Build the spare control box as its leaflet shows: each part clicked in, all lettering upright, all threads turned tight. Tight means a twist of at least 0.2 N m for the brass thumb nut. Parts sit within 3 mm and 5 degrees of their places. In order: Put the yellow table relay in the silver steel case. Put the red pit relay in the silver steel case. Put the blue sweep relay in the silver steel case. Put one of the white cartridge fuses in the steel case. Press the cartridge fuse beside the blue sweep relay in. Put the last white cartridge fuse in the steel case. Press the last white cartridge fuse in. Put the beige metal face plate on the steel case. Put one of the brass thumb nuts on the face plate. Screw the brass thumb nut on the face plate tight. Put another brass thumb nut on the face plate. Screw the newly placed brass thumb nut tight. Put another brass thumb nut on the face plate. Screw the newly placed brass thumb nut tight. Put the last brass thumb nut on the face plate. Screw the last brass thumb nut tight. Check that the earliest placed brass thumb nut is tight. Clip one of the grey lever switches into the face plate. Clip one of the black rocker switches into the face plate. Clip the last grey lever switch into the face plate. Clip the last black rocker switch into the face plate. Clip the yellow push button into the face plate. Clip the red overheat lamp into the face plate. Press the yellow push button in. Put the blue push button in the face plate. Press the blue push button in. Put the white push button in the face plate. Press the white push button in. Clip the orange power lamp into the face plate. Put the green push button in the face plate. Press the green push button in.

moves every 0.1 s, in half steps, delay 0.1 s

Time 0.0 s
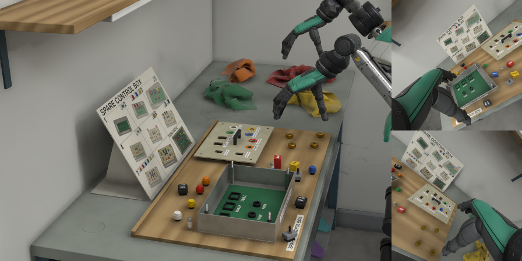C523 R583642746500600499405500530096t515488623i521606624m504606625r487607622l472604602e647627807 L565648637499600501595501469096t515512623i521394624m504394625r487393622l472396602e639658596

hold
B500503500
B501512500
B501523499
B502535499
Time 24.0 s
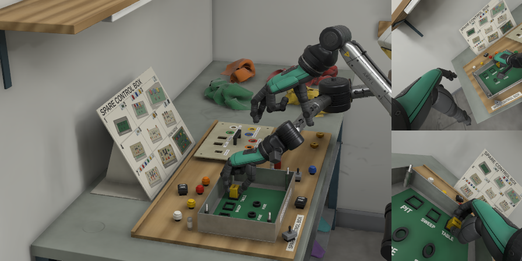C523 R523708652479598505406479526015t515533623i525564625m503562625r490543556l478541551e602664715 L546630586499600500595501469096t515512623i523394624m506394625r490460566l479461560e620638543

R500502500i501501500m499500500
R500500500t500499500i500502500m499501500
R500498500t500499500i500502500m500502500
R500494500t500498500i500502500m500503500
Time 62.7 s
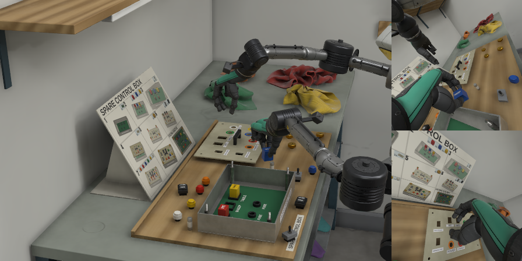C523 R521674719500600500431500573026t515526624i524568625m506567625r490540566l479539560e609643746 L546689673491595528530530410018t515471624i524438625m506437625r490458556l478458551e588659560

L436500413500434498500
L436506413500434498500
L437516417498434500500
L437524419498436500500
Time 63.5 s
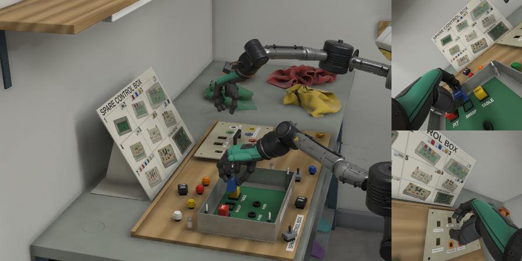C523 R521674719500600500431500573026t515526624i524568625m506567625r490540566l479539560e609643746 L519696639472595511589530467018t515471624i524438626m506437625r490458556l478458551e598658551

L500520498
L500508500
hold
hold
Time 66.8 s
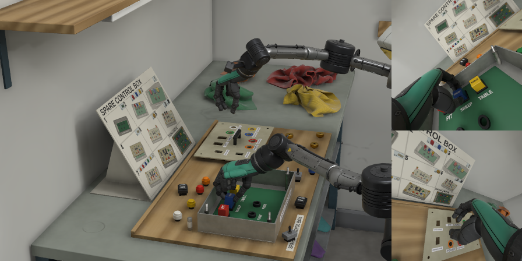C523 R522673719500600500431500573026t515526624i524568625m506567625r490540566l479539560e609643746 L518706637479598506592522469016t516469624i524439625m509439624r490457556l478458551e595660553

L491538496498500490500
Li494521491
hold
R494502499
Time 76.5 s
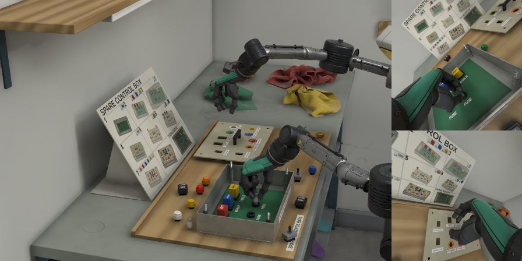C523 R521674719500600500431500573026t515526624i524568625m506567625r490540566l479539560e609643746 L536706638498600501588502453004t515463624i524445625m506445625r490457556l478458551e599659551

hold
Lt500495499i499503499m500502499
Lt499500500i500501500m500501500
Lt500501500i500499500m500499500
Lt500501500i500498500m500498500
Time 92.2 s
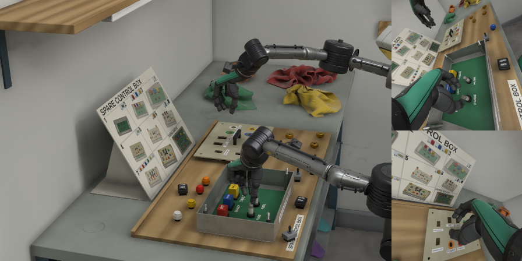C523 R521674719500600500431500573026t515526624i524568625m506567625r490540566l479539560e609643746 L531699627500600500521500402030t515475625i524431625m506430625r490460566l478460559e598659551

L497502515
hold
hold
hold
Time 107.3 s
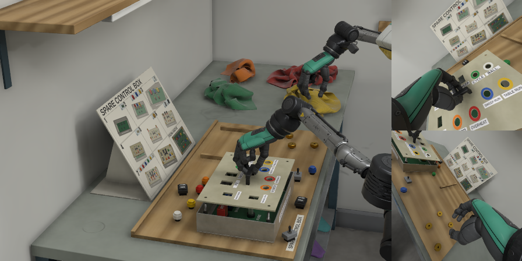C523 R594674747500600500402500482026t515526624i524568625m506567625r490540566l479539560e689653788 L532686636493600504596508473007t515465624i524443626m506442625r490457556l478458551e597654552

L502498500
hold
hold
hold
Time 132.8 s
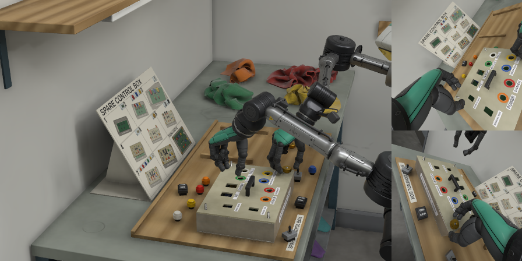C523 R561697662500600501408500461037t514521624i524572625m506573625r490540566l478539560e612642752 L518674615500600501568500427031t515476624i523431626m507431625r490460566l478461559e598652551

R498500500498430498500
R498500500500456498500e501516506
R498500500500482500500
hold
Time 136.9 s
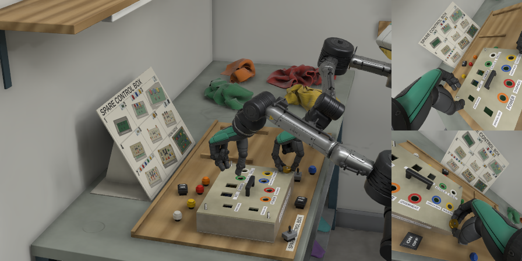C523 R561698662499600500412499547014t509532623i525562625m506559624r490543556l478542551e605638732 L518674615500600500568500427031t515476624i523431626m507431625r490460566l478461559e598652551

hold
R499498494500504498500t517520493
R499498494500512498500t517521492
R501498494498522500500t518523492i497486495
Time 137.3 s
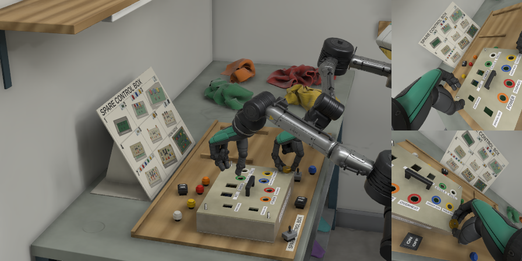C523 R561698662500600501412500548014t509532623i524562625m506559624r490543556l478542551e605639732 L518674615500600500568500427031t515476624i523431626m507431625r490460566l478461559e598652551

R501498494498528500500t518522492e491518475
R501498494500532500500i497487495
R501498494500524500500
hold
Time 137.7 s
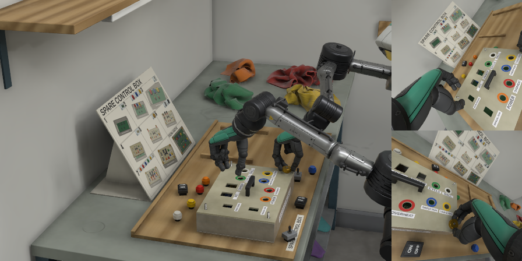C523 R561698663500600501423500564013t508533623i523562625m506558624r490543556l478542551e604641728 L518674615500600500568500427031t515476624i523431626m507431625r490460566l478461559e598652551

hold
Ri498485495m500495498
hold
R498496490498510500500
R496498491498522500500t517519493
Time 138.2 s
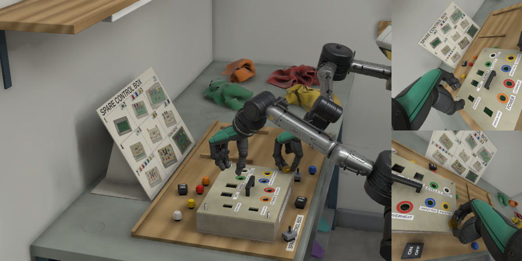C523 R561698663500600500425500566012t509533623i523563625m506558624r490543556l478542551e604641727 L518673615500600500568500427031t515476624i523431626m507431625r490460566l478461559e598652551

R496498491500528500500
R496496491500530500500t517518494i498487495
R496498489498522500500t518517494m499496498
Rt509515495i499492497m500495497
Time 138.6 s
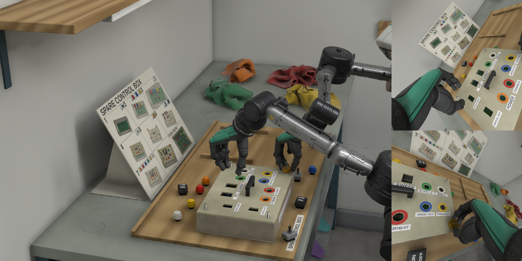C523 R561698663500600501439499579011t507534622i523562625m506558624r490543556l478542551e603643723 L518673615500600500568500427031t515476624i523431626m507431625r490460566l478461559e598652551

R496496491t510514496
Rt510515495i498491497m500494497
Rt511515495m500493497
Rt511510497i499494498m500497498r500500501l500500501
Rt511498501i500502500m500505501r500497503l500499503
Rt510488503i500509501m500512502r500498506l501498507
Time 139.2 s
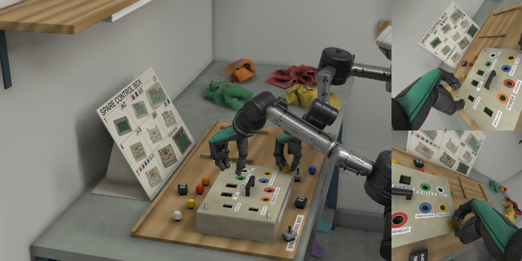C523 R561698663500600500441500581011t505535622i524562625m506559624r490543556l478542551e603643722 L518673615500600500568500427031t515476624i523431626m507431625r490460566l478461559e598652551

Rt510486503i500510501m500513502
Rt506488502i500508500m500510501r500500503
Rt502495500m500504500r500500502l500500502
R502500502t500499500i500501500r500500502
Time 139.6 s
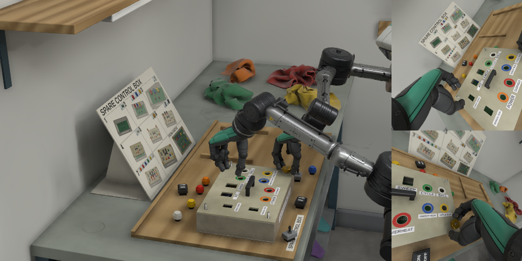C523 R560697661500600500441500581036t515521625i524572626m506572626r490540562l479539558e602643721 L518674614500600501568500427031t515476624i523431626m507431625r490460566l478461559e598652551

Rt499501500m500499500r500500502
Rt499501500r500500502l500500501
R500500500500498500500r500500502
R500498500500480500500
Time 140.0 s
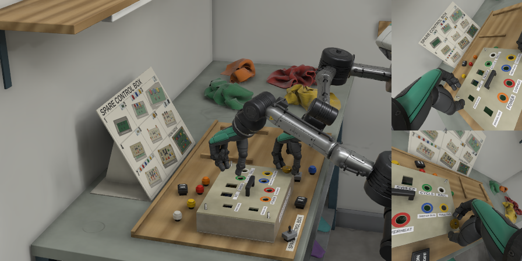C523 R561697661500600500441500581038t515520625i524573626m506573626r490540564l478539559e603643721 L518674614500600501568500427031t515476624i523431626m507431625r490460566l478461559e598652551

R500498502500454500500
R500498502500428500500
R502498502500410500500e516492578
R502498502500400500500
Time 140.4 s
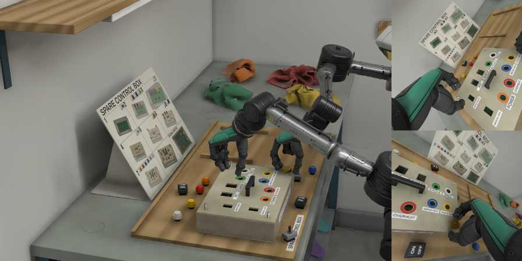C523 R560697662500600500419500558037t515521625i524573626m506573626r490540566l478539560e604642729 L518674614500600501568500427031t515476624i523431626m507431625r490460566l478461559e598652551

R502500502500400498500e528502590
R500500500500408498500
R500498500498422500500
R500498500498452500500
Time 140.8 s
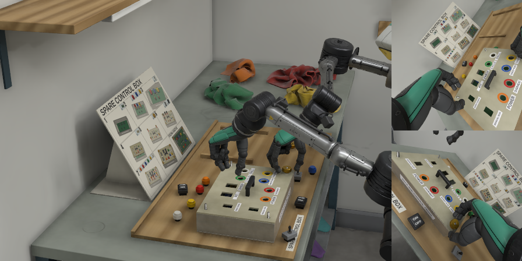C523 R561697662500600501401500490037t515521625i524573626m506573626r490540566l478539560e609642746 L518673615500600501568500427031t515476624i523431626m507431625r490460566l478461559e598652551

R500500500498482500500
hold
hold
R500500500t500502500i500497500m500498500
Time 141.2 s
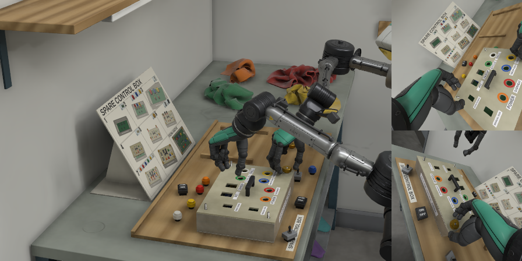C523 R561697662500600500405500468037t515521625i524573626m506573626r490540566l478539560e611645751 L518674614500600501568500427031t515476624i523431626m507431625r490460566l478461559e598652551

R500502500t500508500i500492500m500492500
Rt500512500i500488500m500488500
Rt500505499i500497499m500497499
Rt501515496i499491498m500493497r500500498l501500498
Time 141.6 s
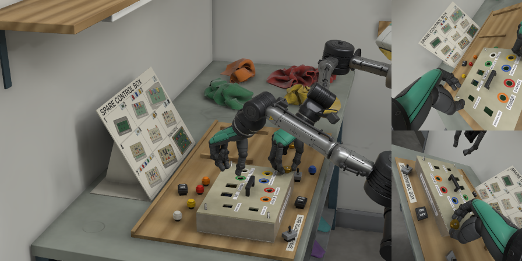C523 R561697662500600500405500469021t515528625i524564626m506564626r490540566l478539560e611645751 L518674615500600501568500427031t515476624i523431626m507431625r490460566l478461559e598652551

R500500500500502500500t503527490i498488495m500488494r500500497
R500500500500516500500t504533486i498484494m499484493l501500497
R500498500500534500500t503529488i498487495m499486494r500500497
R500498500500550500500t503522492i498491497m500488496r500500497l500500498e486480462
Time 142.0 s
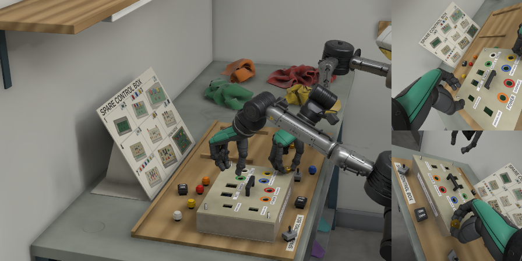C523 R561698662500600500403500477016t515532624i524561624m506564625r490540563l479540557e611645750 L518674615500600501568500427031t515476624i523431626m507431625r490460566l478461559e598652551

R498498500500560500500r500500497l500500498
R498498500502558500500t506525490i498489496m500486494r500500497l500500498
R500498502502550500500t509528489i497488496m499484493l500501498
R500498502500530502500t512530487i497488496m498482492r500501497l500501498
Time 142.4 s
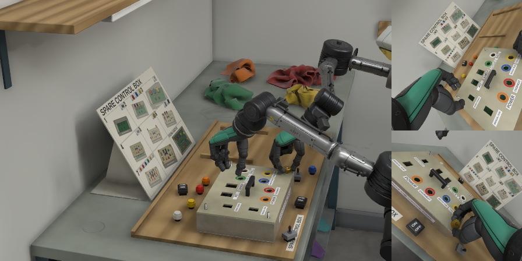C523 R561698661500600500401500517015t508532623i525559624m507565625r491540559l479540554e607642741 L518674614500600501568500427031t515476624i523431626m507431625r490460566l478461559e598652551

Rt514529488i497489496m498483492l500501498
Rt516528489i497491497l500501498
Rt517526490i497492497m500484493r499501499
R499498504502504498500t517524491i497492497m500486494l500501499
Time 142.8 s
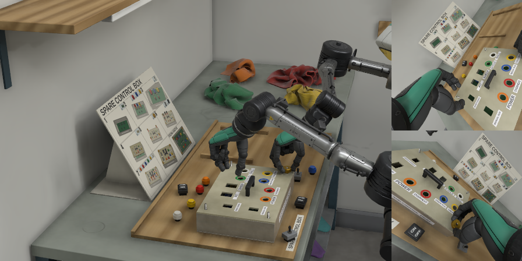C523 R561698661499600500403499525014t507532623i524559624m505564625r491541557l478541552e606642738 L518674614500600501568500427031t515476624i523431626m507431625r490460566l478461559e598652551

R499498506500512498500t517523492i498493497r499501499
R501498504500522500500t518522492m499487494r500502499
R501498504500530500500t518521492
R501498504500532500500i497492497
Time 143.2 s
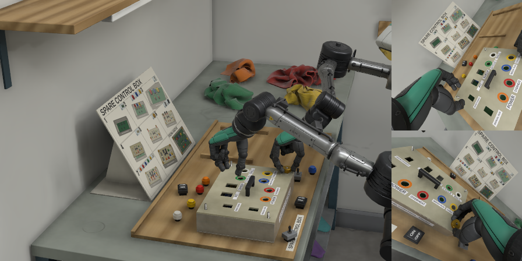C523 R561698661500600500406500535015t508532623i525561625m506564625r490543556l478542551e605642736 L518674614500600501568500427031t515476624i523431626m507431625r490460566l478461559e598652551

R500498500500520500500t518523491i497489496m500488495
Rt517526489i496486495
Rt517527488i496485494
hold
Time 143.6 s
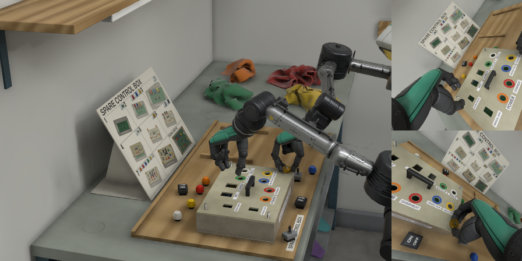C523 R561698662500600500411500546015t511532623i524562625m506561624r490543556l478542551e605642733 L518674615500600500568500427031t515476624i523431626m507431625r490460566l478461559e598652551

R499498496500502500500t518527489
R499498494500512500500e499492486
R497498495500522500500
R499498494500528500500
R499498496498530500500
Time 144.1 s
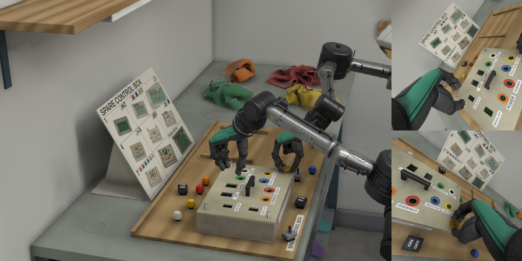C523 R561698662499600501416499555015t511531623i524562625m506561624r490543556l478542551e604642731 L518673615500600500568500427031t515476624i523431626m507431625r490460566l478461559e598652551

R500500498500520498500t513525490i497485495
Rt508525490m500488495
R500500500500502500500
Rt496517493i497487495m500487495
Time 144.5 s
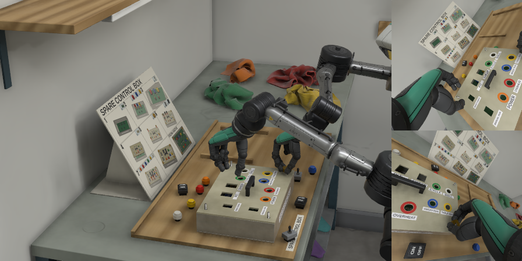C523 R560698662500600500423500564009t528537622i524560625m505562624r490543556l478542551e603643727 L518674614500600501568500427031t515476624i523431626m507431625r490460566l478461559e598652551

R504496499t494516494i497488495m500488495
R504488499t493516494
R504480499t493516494i498488495
R504472501t492515494i498489496m500488495
R504466501t492514495i498490496m500489495
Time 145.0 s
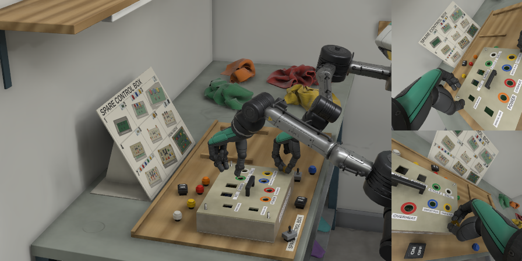C523 R560697661500600500424500564010t526536623i523560625m505563625r490543556l478542551e603642727 L517674614500600501568500427031t515476624i523431626m507431625r490460566l478461559e598652551

R504472501t491512495
R504490499t497509496i500496499m500495498
Rt498507498i500497500m500500502
Rt497491504i502506503m501508505r500497510l501497508
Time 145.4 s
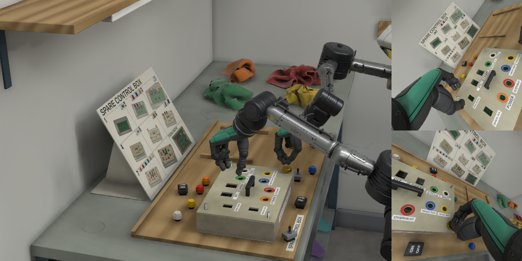C523 R561692662500600500424500564000t518545620i522555623m505552620r490543556l478542551e604641727 L518673615500600501568500427031t515476624i523431626m507431625r490460566l478461559e599652551

Rt497488504i501505502
Rr500498507
R502498500r500500502
Rr500500501l500500501
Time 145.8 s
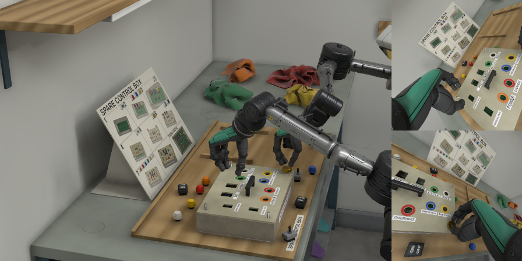C523 R561693661500600500423500564011t515534624i523560625m506559625r490540565l479539559e604641727 L518674615500600501568500427031t515476624i523431626m507431625r490460566l478461559e598652551

hold
Rt500498500i500502500m500503500
Rt500492500i500508500m500509500
Rt500488500i500512500m500513500
hold
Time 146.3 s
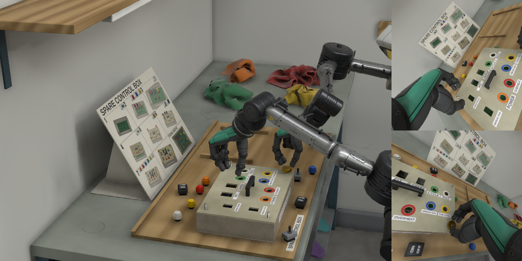C523 R561693661500600500423500564022t515529624i523565625m506565625r490540566l479539560e604641727 L518674614500600501568500427031t515476624i523431626m507431625r490460566l478461559e598652551

hold
Rm500501500
hold
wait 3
R499486504500498500500 L507502513500502500500t500502500i500497500m500497500
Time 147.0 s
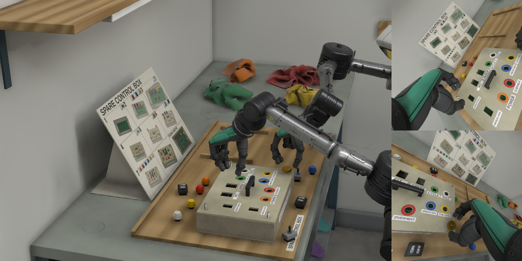C523 R561693661500600500423500564037t515521624i523572625m506573625r490540566l479539560e604641727 L518674615500600501568500427031t515476624i523431626m507431625r490460566l478461559e598652551

R496472513500494500500 L512506532500504500500
R488464543500484500500e520458547 L524510560500506500500
R478460576500470500500e533454585 L533514585500508500500
R472462597500460500500 L541518602500510500500t500501500
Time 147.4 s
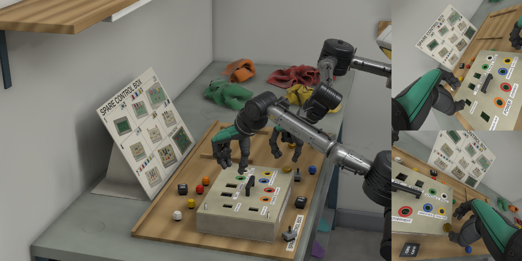C523 R559688665500600501420500560037t515521624i523572625m506573625r490540566l479539560e606636732 L520675621500600501566500425035t515478624i523428626m507428625r490460566l478461559e597652552

R468472608500456498500 L542522610500512500500
R465478613500454498500 L543524612500512500500
R465480613500452500500 L544522610502512500500e459494539
R467482613500452500500 L544520610502512500500
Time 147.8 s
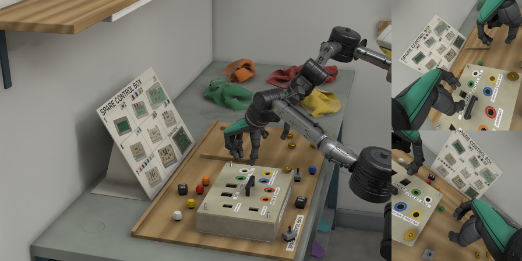C523 R553681688500600500405500531037t515521624i523572625m506573625r490540566l479539560e617636756 L529680644500600500560500420036t515478624i523428626m507428625r490460566l478461559e590652558

R467484613500454500500 L544520610500512500500
R468486614500454500500 L544524610500512500500
R466488615500452500500 L542524610502514500500e454498564
R465488613500452500500 L542522610502512500500
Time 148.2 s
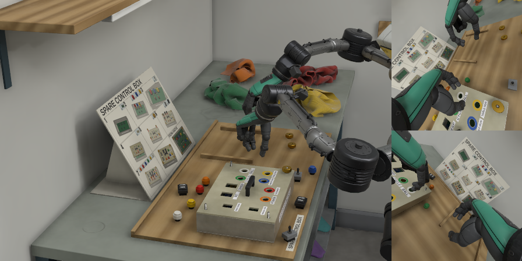C523 R546678713500600500400500496037t515521624i523572625m506573625r490540566l479539560e631642773 L539685668500600500552500415036t515478624i523428626m507428625r490460566l478461559e580652569

R465488613500452500500 L542520608500512502500
R465488613500452500500 L544520608500512502500
R467490611500454500500 L544522610502512500500e467498592
R472492595502458502500 L542524610502512500500
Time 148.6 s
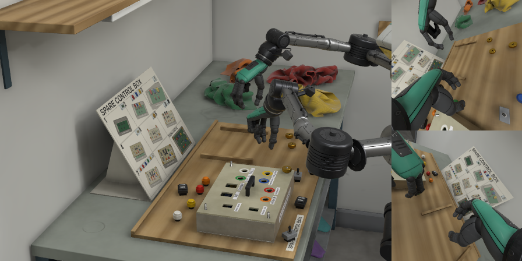C523 R539675738501600499408500462037t515521624i523572625m506573625r490540566l479539560e636647778 L549690692500600500544500410036t515478624i523428626m507428625r490460566l478461559e571652587

R477492578502466502500 L542522608502512500500
R484494554502476500500 L544524608502512500500
R492498532502486500500 L542522608500512502500e495504601
R497498515500494502500 L542524610500512502500e503504607
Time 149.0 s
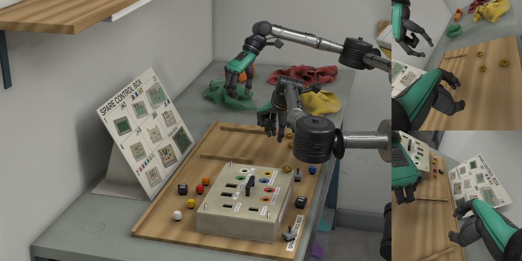C523 R534674755500600500420500439037t515521624i523572625m506573625r490540566l479539560e631649775 L558695716501600500536500407036t515479624i523428626m507428625r490460566l478461559e567653608

R499498504500498502500 L542522610502512502500e511508606
L542526608502512500500e521514604
L539524606502512502500e529514604
L537522593502510502500e532514589
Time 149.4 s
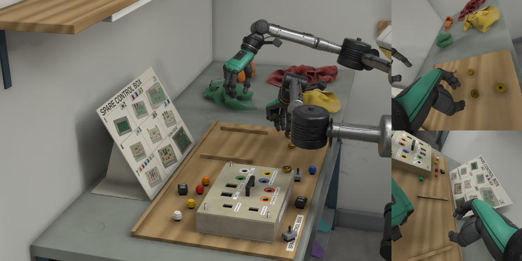C523 R533674757500600500422500437037t515521624i523572625m506573625r490540566l479539560e630649774 L568700740501600499527499404036t515479624i523428626m507428625r490460566l478461559e569654632

L529520576502508502500
L516514550
L507512527502502502500
L502508510
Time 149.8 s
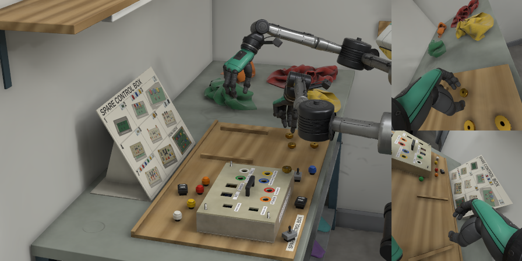C523 R533674757500600500422500437037t515521624i523572625m506573625r490540566l479539560e630649774 L575705757500600500521500402036t515479624i523428626m507428625r490460566l478461559e576657648

hold
L500500500500500500500
hold
L500498500
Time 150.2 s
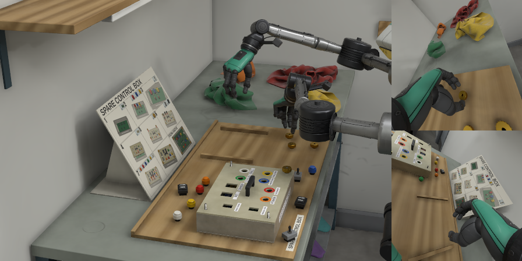C523 R533674757500600500422500437037t515521624i523572625m506573625r490540566l479539560e630649774 L575706758500600500520500402036t515479624i523428626m507428625r490460566l478461559e577658649

hold
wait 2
L498498498
hold
hold
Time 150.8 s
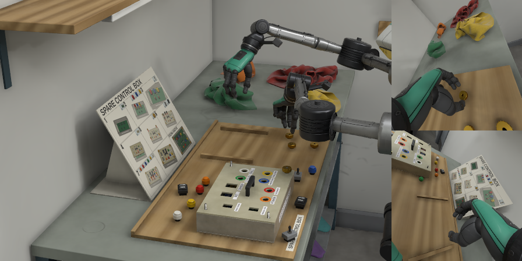C523 R533674757500600500422500437037t515521624i523572625m506573625r490540566l479539560e630649774 L575706758500600500520500402036t515479624i523428626m507428625r490460566l478461559e577658649

hold
L502508500
L502518498
L502522498
L502522500
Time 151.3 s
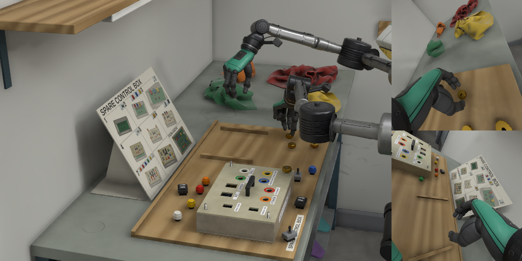C523 R533674757500600500422500437037t515521624i523572625m506573625r490540566l479539560e630649774 L575709758500600500520500402036t515479624i523428626m507428625r490460566l478461559e577659649

L502518500
L500512500
L500506500
hold
